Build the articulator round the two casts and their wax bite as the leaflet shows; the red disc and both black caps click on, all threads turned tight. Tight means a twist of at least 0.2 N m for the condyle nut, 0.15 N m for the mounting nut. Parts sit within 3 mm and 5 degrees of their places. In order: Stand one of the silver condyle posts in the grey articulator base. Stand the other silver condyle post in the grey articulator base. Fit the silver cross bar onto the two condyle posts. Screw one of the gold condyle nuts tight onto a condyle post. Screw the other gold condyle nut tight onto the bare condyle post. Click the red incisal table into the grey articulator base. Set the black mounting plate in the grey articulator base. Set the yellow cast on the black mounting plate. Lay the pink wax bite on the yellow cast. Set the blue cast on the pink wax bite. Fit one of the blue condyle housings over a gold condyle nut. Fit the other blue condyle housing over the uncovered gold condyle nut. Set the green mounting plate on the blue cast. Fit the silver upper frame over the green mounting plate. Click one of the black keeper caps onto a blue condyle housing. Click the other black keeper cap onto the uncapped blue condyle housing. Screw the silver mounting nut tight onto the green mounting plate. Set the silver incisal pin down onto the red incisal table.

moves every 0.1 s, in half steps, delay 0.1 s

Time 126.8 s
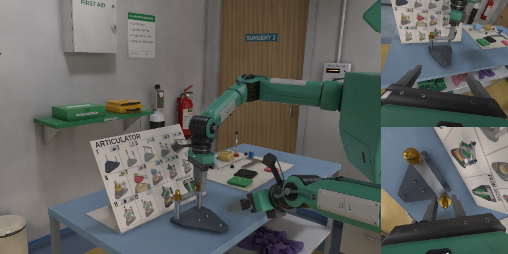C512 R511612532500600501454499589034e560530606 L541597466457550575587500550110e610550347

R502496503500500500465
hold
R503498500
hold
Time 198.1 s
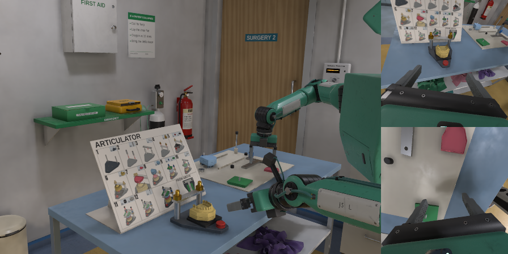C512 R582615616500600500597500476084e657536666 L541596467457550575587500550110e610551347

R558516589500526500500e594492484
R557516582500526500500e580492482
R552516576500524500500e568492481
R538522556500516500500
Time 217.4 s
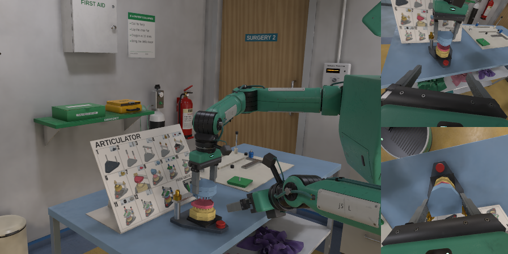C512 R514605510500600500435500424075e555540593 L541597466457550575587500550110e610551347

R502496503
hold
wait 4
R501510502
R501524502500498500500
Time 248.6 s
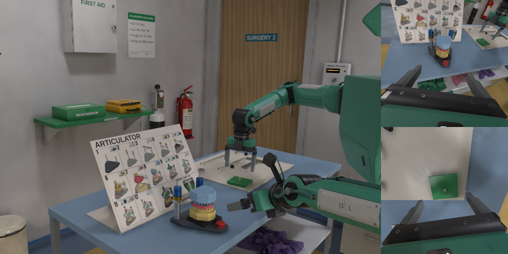C512 R554615596500600500588500453104e620540660 L541596467457550575587500550110e610551347

hold
hold
hold
hold
hold
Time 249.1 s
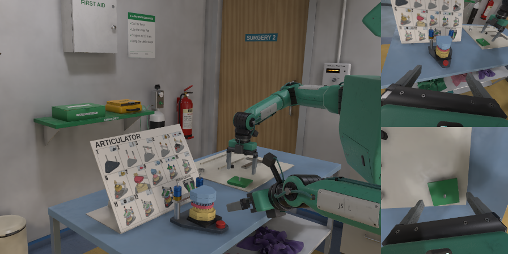C512 R556619599500600500586500448104e622541661 L541596467457550575587500550110e610552347

R500498497
hold
hold
hold
R502518499
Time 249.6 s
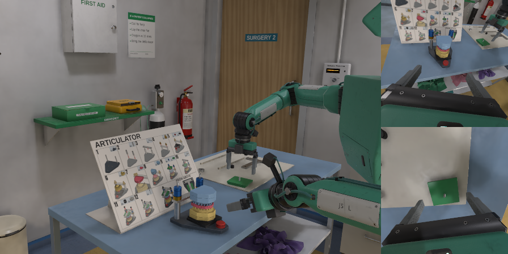C512 R556619599500600500586500448104e621541661 L541597467457550575587500550110e610552347

R500538497
R499542498
R500536500
R503532500e489506495
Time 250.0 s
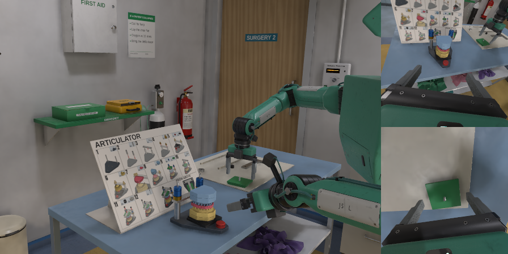C512 R555625598500600500586500448104e619543660 L541597466457550575587500550110e610552347

R504530499e485502493
R503518500e492506496
Re496502498
hold
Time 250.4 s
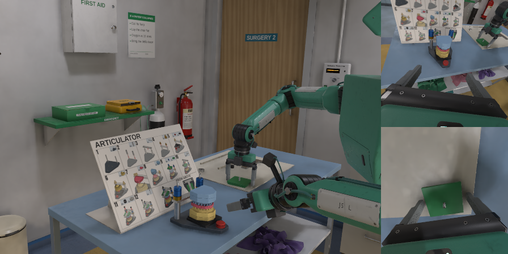C512 R556631598500600500586500448104e618544660 L541596466457550575587500550110e610551347

R502496499500500500460
R502498499500502500460
R502498499501500502460
R502498499500500500490
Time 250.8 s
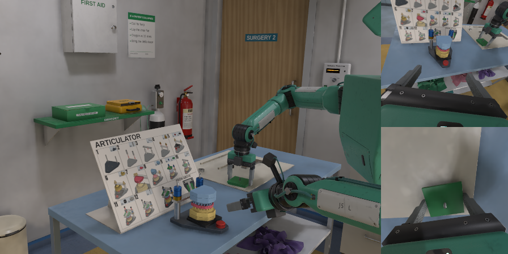C512 R556632598500600500585500448085e618544660 L541596466457550575587500550110e610551347

R503498500500500500490
R501498502500500500490
hold
R502498499
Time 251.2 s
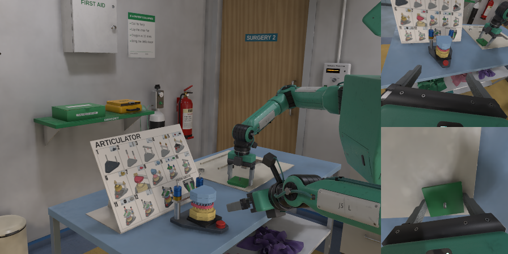C512 R556632598500600500585500448085e618544660 L541597467457550575587500550110e610551347

hold
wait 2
R499470496500502500500
R496442488500506500500
R488438467500518500500
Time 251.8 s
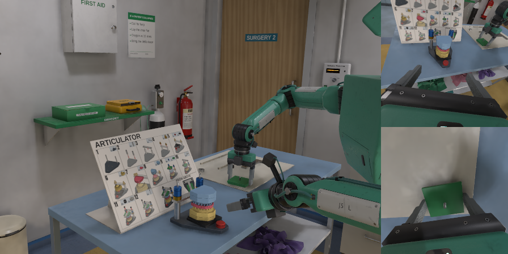C512 R555629598500600500585500447085e618543660 L541597467457550575587500550110e610551347

R477446447500530500500
R472456437500534500500
R471462435500536500500
R473466435500536500500
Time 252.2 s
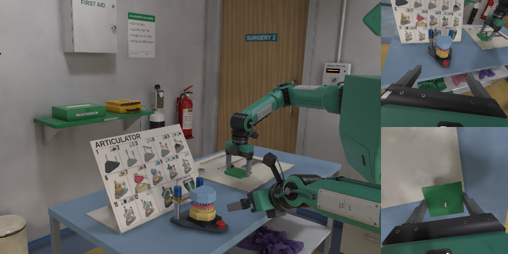C512 R551617588500600500573500432085e610541657 L541597466457550575587500550110e610551347

R474466433500536500500
R474466433500536500500e436492462
R472464437501536502500e439488460
R472464437498536501500e440488457 Le497502502
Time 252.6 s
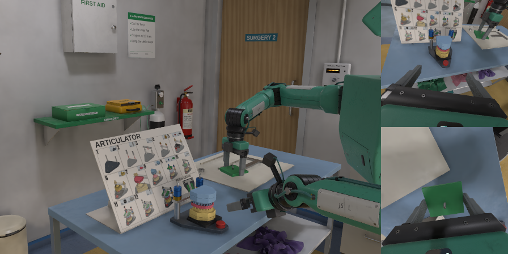C512 R545611575500600500554500416085e596540649 L541596467457550575587500550110e610551347

R473466435498536501500
R473466435500536500500
R472464437500536500500
R473468435500534500500
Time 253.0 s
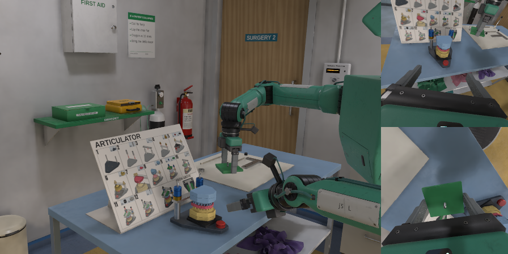C512 R539604561500600500529500404085e584538639 L541597466457550575587500550110e610551347

R473468435498534501500
R473472438500536503500
R473478438501536502500e455486441
R473482435500536500500
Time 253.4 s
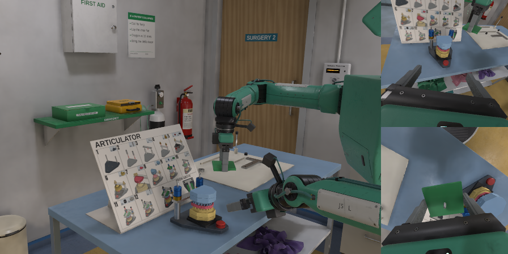C512 R532597547500600500502500400085e573536628 L541597466457550575587500550110e610551347

R473486435498536501500
R475490437498536501500
R473494438498536501500
R473496438500536500500
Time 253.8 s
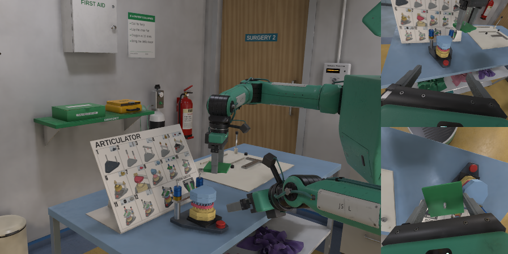C512 R525594530500600500470500404085e564534614 L541597466457550575587500550110e610551347

R473498438500534500500
R473502438500534503500
R475508441500534503500
R484522457500524500500
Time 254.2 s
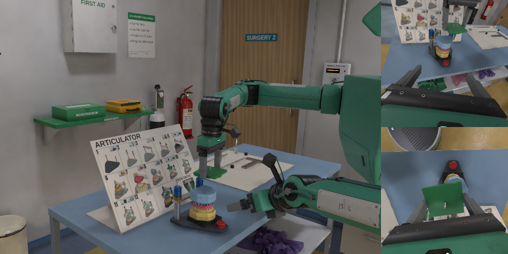C512 R518594516500600501446501416085e557535600 L541597466457550575587500550110e610551347

R491532477500514500500
R498522494498506501500
hold
hold
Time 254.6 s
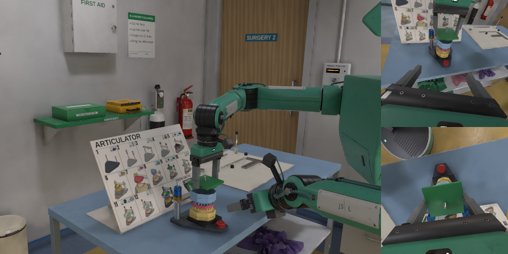C512 R515600510500600501435501424085e555538593 L540597466457550575587500550110e610551347

R503496500
hold
hold
hold
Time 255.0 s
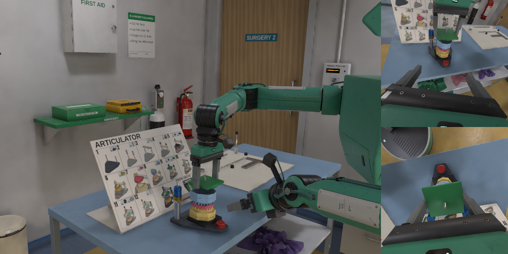C512 R515599509500600500435500424085e555538593 L541597466457550575587500550110e610551347

hold
hold
hold
R503498505
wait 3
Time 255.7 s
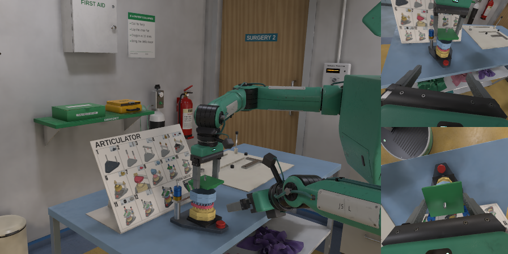C512 R515599510500600500435500424085e555538594 L541597466457550575587500550110e610551347

R501508502
R501518502499500498500
R501520502
R501516502
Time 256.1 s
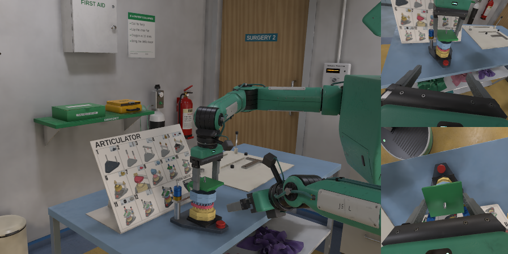C512 R515601510500600500435500424085e555539593 L541597466457550575587500550110e610551347

R502514503
R502512503
R501506502
R503502500
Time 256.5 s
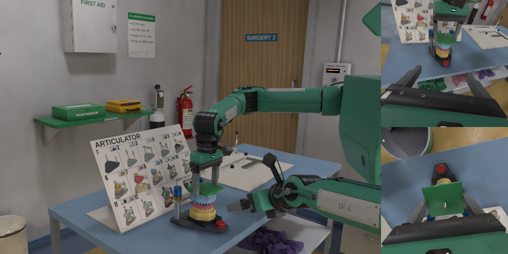C512 R515605510501600500436500424085e555541593 L541597466457550575587500550110e610551347

hold
hold
R502500503499500498513
hold
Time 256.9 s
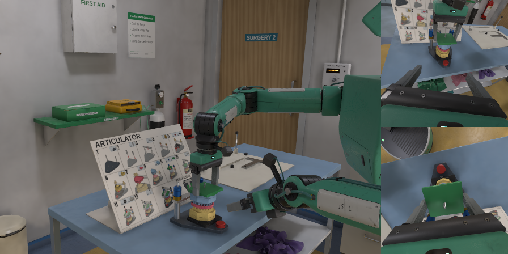C512 R515606510501600500435500424085e555541593 L541597466457550575587500550110e610551347

hold
hold
hold
R503498500
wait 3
R502468503
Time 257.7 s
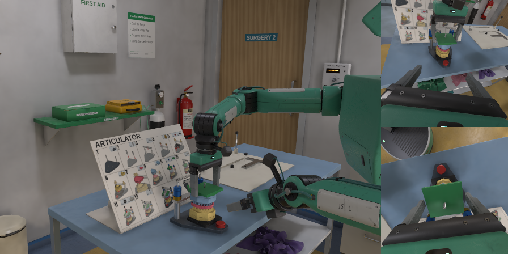C512 R515606510501600500435501424098e555542593 L541597466457550575587500550110e610551347

R505440507500498500460
R515438528500492500460
R526454557500484500460
R535474583500476500500e530484579
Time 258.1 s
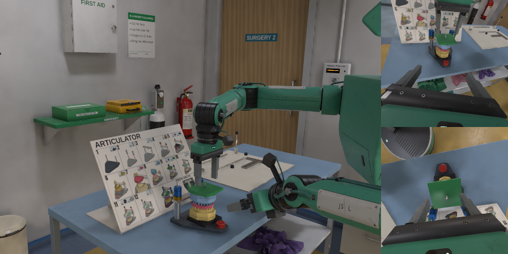C512 R516597512501600500437501422064e556537596 L541597466457550575587500550110e610551347

R542492596500472500500e540492590
R544502599500472500500e546500592
R544504599500472500500e552504590
R544508599500472500500e559504586
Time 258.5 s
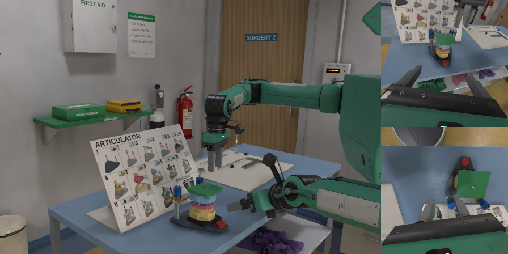C512 R524594532501600500454500411046e565534616 L541597466457550575587500550110e610551347

R545512601502472499500e561504582
R544514599502472499500
R543516597500472500500
R544520599500472500500
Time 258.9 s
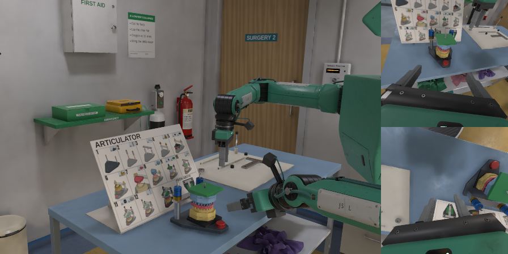C512 R533596554500600500474500403046e579535635 L541596466457550575587500550110e610551347

R543518597500472500500
R543520597500474500500
R543520597502474499500
R544520596502472499500e587496549
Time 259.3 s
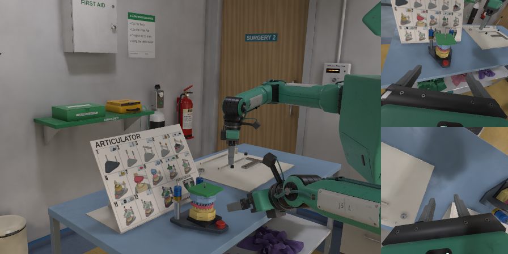C512 R543601575500600500495500400046e598538650 L541597466457550575587500550110e610551347

R544520596500472500500
R543518597500472500500
R543518597500472500500
R543520597500472500500
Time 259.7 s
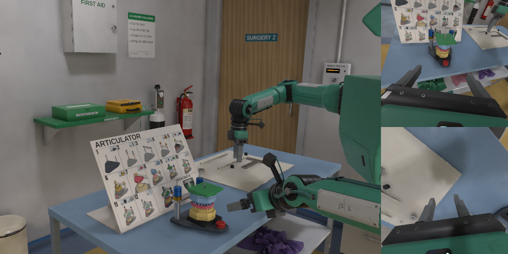C512 R552605597500600500517500401046e619538660 L541596466457550575587500550110e610551347

R541520596500472500500
R543518595502472499500
R544518596503472500500
R543518597501472502500
